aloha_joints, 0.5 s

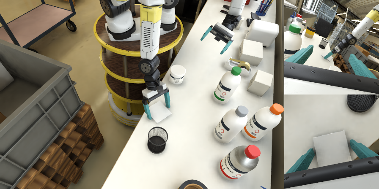R joints -20 48 -19 124 141 14 31, 586 -87 17, 36 11 -93, 28 -96 0, 110. L joints 55 39 -5 129 64 86 20, 422 260 223, 55 -83 -7, -79 -55 27, 110. Camera 1025 -338 773, -58 21 -78, 33 94 1
[0.967, 0.678, -0.088, 2.255, 1.118, 1.508, 0.345, 1.00, -0.349, 0.839, -0.340, 2.156, 2.467, 0.243, 0.539, 1.00]

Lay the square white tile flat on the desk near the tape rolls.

[0.966, 0.678, -0.087, 2.255, 1.118, 1.508, 0.345, 1.00, -0.350, 0.840, -0.338, 2.153, 2.467, 0.237, 0.542, 0.81]
